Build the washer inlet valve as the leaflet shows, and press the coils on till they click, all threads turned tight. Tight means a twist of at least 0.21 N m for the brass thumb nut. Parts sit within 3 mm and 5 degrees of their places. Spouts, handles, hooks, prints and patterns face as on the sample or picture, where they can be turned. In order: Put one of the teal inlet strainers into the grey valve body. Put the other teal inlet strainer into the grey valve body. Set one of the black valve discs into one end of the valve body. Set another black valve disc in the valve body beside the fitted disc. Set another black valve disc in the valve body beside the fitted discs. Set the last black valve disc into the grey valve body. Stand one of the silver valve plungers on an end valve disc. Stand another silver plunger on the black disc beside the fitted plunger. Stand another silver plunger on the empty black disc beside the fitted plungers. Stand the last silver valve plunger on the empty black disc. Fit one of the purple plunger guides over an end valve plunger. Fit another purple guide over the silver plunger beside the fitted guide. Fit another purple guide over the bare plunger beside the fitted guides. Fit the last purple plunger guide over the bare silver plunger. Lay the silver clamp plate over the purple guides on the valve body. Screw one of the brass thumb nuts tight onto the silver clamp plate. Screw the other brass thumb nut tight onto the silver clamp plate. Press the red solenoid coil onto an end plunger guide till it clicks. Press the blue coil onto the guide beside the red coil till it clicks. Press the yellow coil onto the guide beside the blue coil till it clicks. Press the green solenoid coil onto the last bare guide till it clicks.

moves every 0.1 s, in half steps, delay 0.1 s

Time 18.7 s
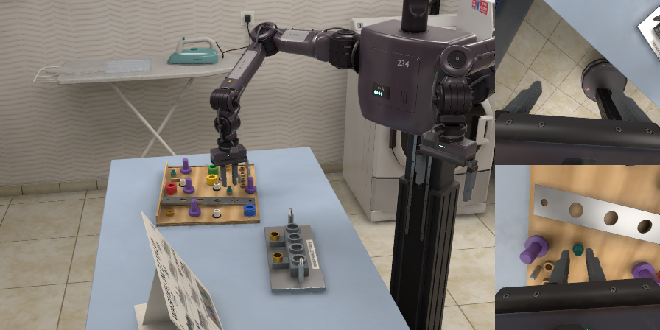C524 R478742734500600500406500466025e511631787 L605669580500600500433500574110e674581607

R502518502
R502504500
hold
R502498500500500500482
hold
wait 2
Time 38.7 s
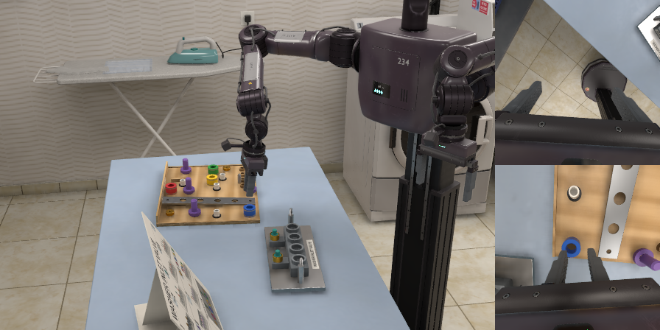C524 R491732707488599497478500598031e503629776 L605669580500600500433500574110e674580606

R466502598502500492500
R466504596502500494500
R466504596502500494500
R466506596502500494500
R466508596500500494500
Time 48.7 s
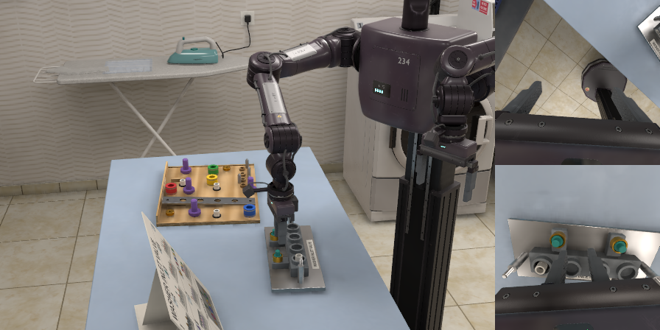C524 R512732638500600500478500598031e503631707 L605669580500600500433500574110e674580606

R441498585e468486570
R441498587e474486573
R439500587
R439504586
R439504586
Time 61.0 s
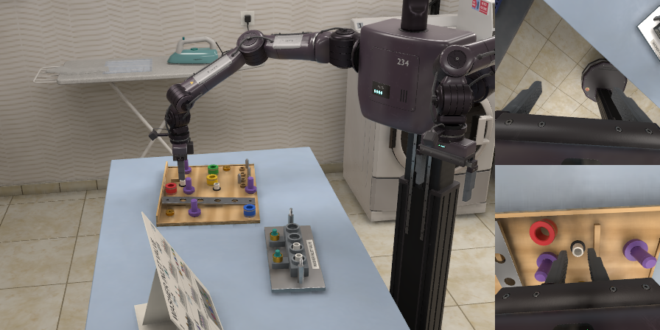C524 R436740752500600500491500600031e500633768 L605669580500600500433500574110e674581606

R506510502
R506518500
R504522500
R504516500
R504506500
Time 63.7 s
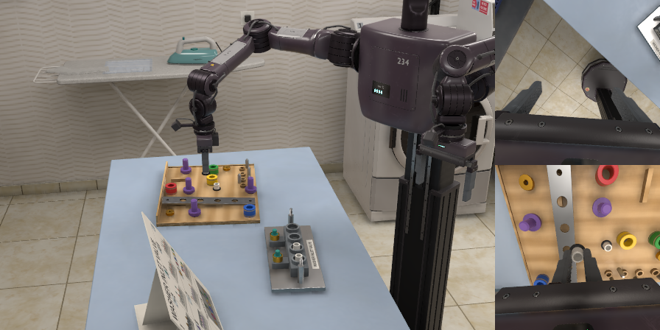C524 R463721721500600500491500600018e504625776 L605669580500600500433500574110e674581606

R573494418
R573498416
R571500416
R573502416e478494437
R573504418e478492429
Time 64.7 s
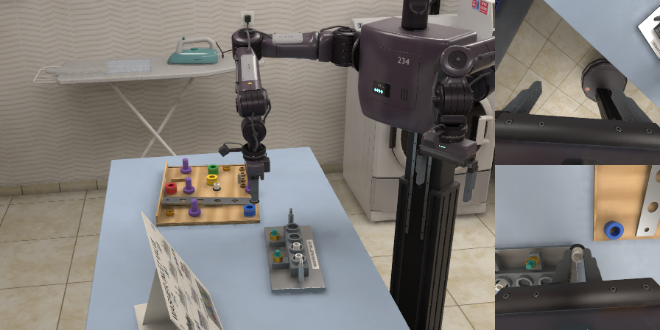C524 R502724674500600500491500600018e495627742 L605670580500600500433500574110e674580606

R569512420
R569514418
R569518420
R565520426
R554516441
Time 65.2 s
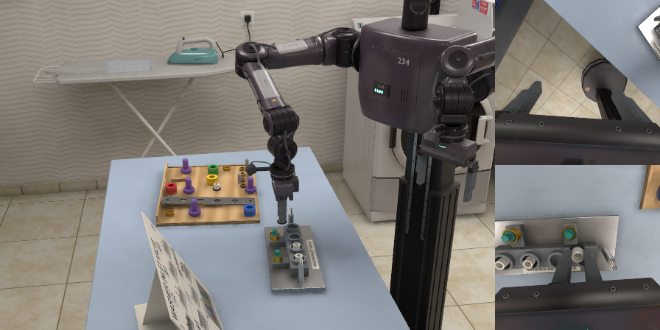C524 R521729651500600500491500600018e499631716 L605670580500600500433500574110e674580606

R536514460
R519510479
R508504494
hold
hold
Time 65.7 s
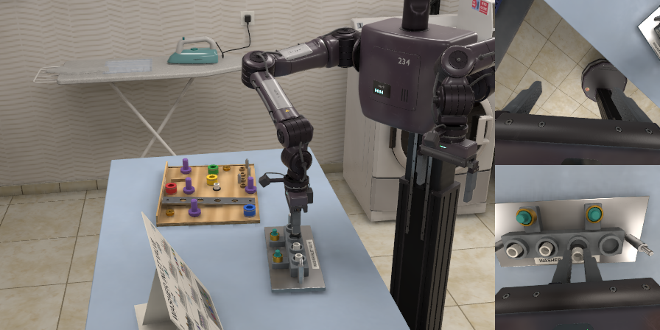C524 R527731645500600500491500600018e503634709 L605669580500600500433500574110e674580606

hold
hold
hold
R498500506
hold
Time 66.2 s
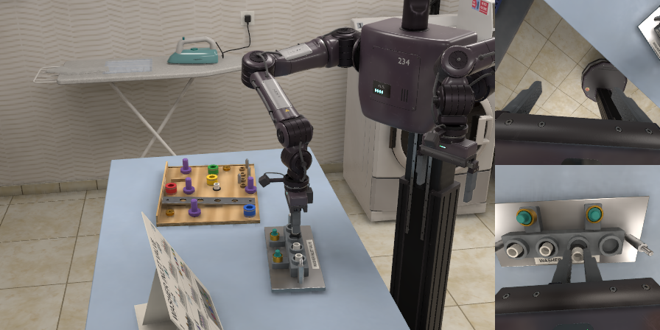C524 R526731645500600500491500600018e503634709 L605670580500600500433500574110e674580606

R498500506
hold
hold
R500504502
R500510502
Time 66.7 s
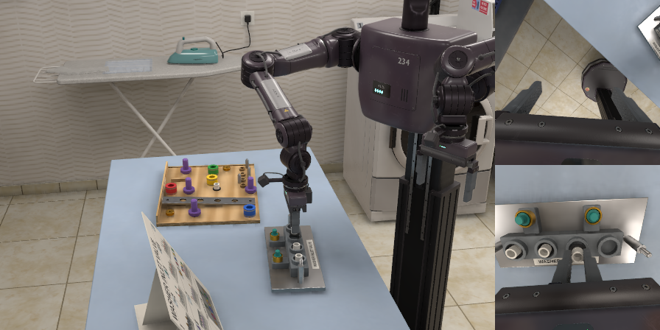C524 R526732645500600500491500600018e502634709 L605670580500600500433500574110e674580606

R500514502
R502516502
R502516504
R500516504e505504490
R500508502
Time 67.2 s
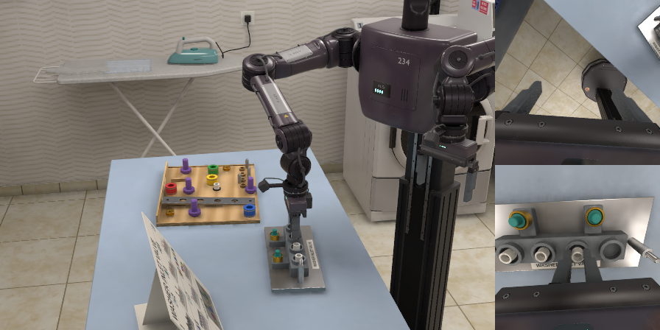C524 R526737645500600500491500600018e503636708 L605670580500600500433500574110e674580606

hold
hold
R500500504500500500510
R500500504500500500508
hold
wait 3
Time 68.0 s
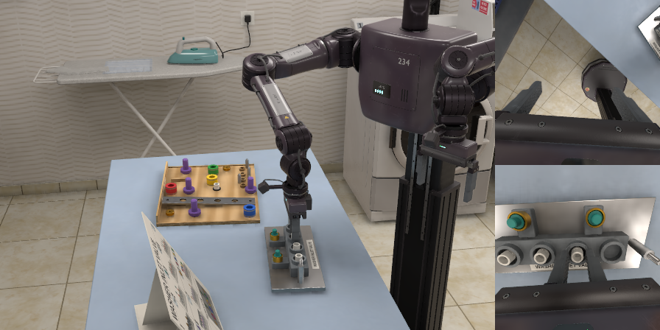C524 R526737645500600500491500600026e503636708 L605670580500600500433500574110e674580606

R500498502
R500488504
R495478510
R484478529500502500500
R473484550500506500505
R458488574500510500500
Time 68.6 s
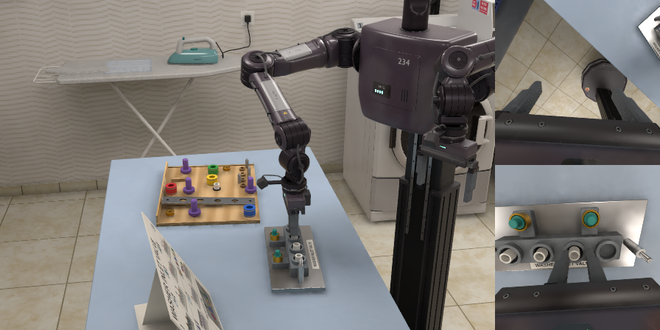C524 R524733649500600500493500600026e500633714 L606670580500600500433500574110e674580606

R449492589500514500500
R446494595500518500500
R446496593500518500500e487490591
R444498593500518500500e492484596
R444498593500520500500
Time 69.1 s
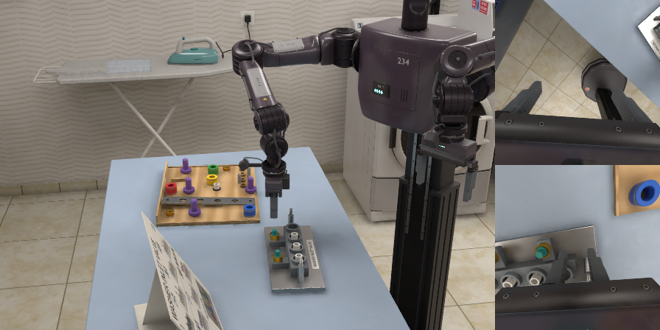C524 R509731673500600500508500600031e495630741 L605669580500600500433500574110e674581606

R446498593500520500500
R446498593500520500500
R446502595500520500500
R446502593500520500500
R446504593502520500500
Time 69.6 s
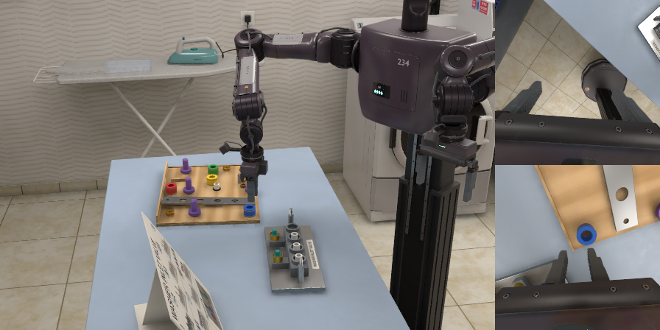C524 R494731699500600499527500596031e500630768 L605669580500600500433500574110e674581606

R446504591502520500500
R446506591500520500500e527494556
R446506591500520500500
R446508591500518502500
R448514591500516502500
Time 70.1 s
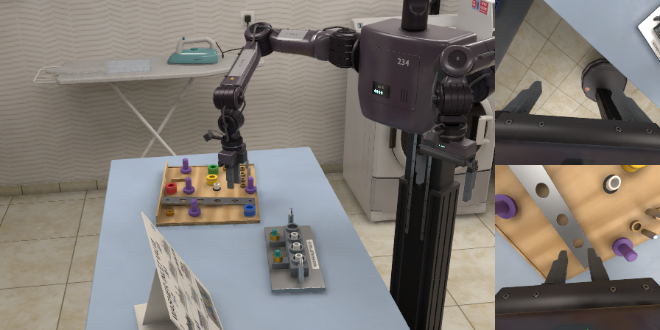C524 R478733724501600500545500589031e508629784 L605669580500600500433500574110e674581606

R451518587500514500500
R455520575502512500500
R469524554
R482522529500502502500
R495512512
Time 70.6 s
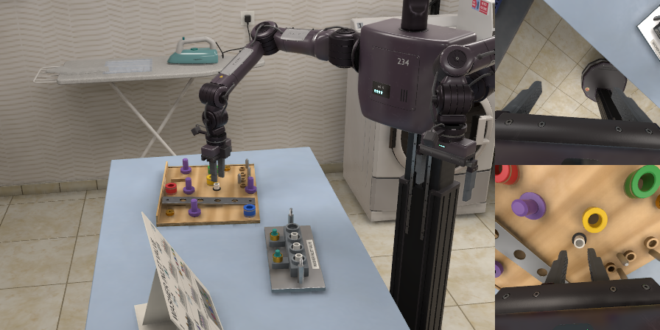C524 R467740744500600500553500585031e511630788 L605669580500600500433500574110e674581606

R502502502
hold
hold
hold
R502498500
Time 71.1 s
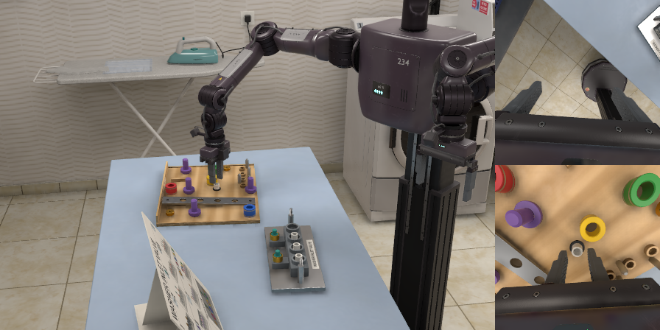C524 R466741745500600500554500584031e511630788 L605669580500600500433500574110e674581606

hold
R504498498
hold
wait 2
R502506500
R502514500
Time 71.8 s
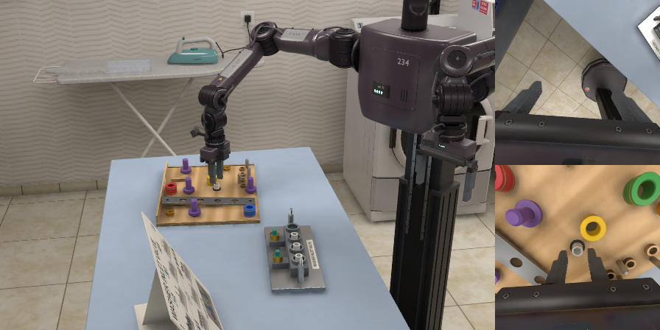C524 R466741744500600500554500584031e511631787 L605669580500600500433500574110e674581606

R504518500
R502520500
R502512500
hold
R502498500
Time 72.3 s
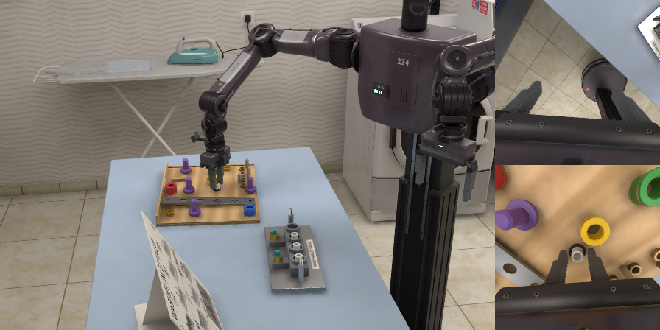C524 R466745744500600500554500584031e510631786 L605669580500600500433500574110e674581606

R502498500500500500481
hold
hold
hold
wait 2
R502496500
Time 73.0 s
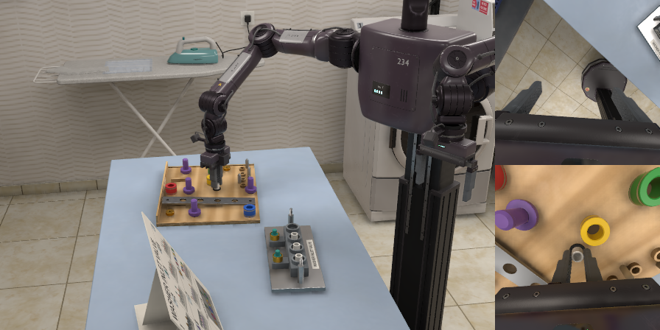C524 R466745744500600500554500584018e510631786 L605669580500600500433500574110e674581606

R502484498
R506470494
R519462479500498500500
R533462458500494500500
R544462438500492500500
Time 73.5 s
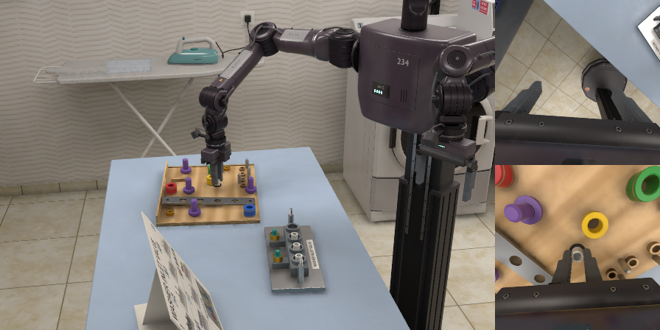C524 R469739741500600500553500585018e511630788 L605669580500600500433500574110e674581606

R554464427500488500500
R557466421500486500500e477492475
R557468421500486500500e474490464
R557470421500486498500
R559474421500484498500
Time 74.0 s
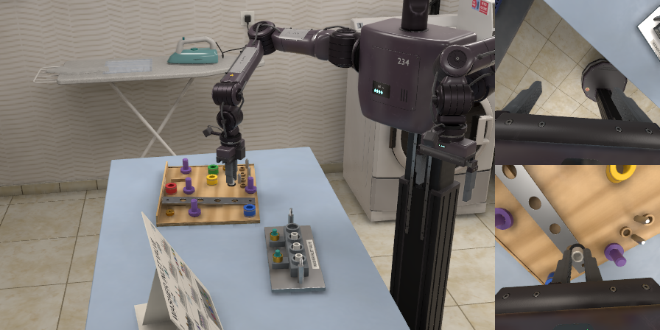C524 R483730720500600500542500591018e506628781 L605669580500600500433500574110e674580606

R559476421500484500500
R559478421500484500500
R559480419500484500500
R559480419500484500500e469490420
R561484419500482500500e475488416
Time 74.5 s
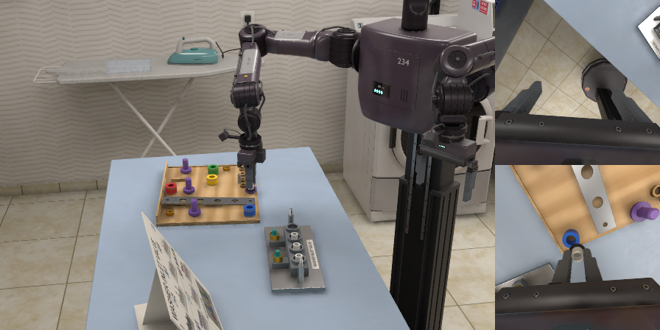C524 R499724698500600500528500596018e498627763 L605669580500600500433500574110e674580606

R559486419498482500500e479496413
R559490419498484500500e488498407
R559494419500486498500
R557502419500486500500
R557510421500488500500
